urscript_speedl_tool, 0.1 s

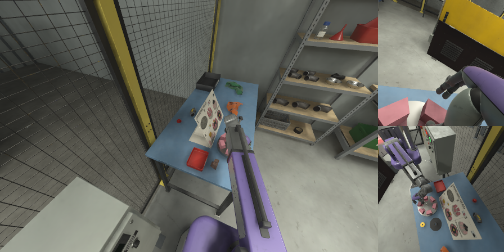R 369 707 505, 17 97 16, 65 1 -76, 49, tips 15 15 122, 24 79 123, 6 79 123, -8 30 72, -18 31 63. Base. Camera 837, 0 72 70, 100 0 0

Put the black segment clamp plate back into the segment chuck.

speedl(in_tool([0.154, -0.127, -0.021, 0.20, -0.19, -1.08]), a=5)
rq_move(83)
set_thumb([0.000, 0.000, 0.000])
set_index([0.000, 0.000, 0.000])
set_middle([0.000, 0.000, 0.000])
set_ring([0.000, 0.000, 0.000])
set_little([-0.001, -0.011, -0.001])
set_base([0.000, 0.000, 0.00])
